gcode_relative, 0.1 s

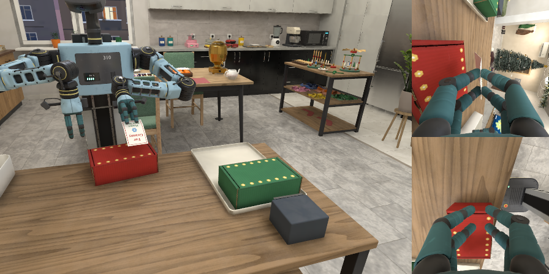R 471 -149 976, 0 0 -100, -100 -1 0, 16, tips 18 -16 131, 19 16 131, -19 16 131, -19 -16 131. L 481 49 990, 89 0 -45, 45 0 89, 0, tips 18 6 130, 19 -5 130, -19 -4 131, -19 7 130. Base. Camera 1511 -144 1371, -82 41 -40, 44 90 2

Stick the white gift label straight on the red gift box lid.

T1 G91 G1 X0.1 Y0.8 Z0.1 A0.0 B0.0 C0.0 S16.2
T2 G91 G1 X0.1 Y0.8 Z-0.1
M100 (base) 0.1 0.4 0.0
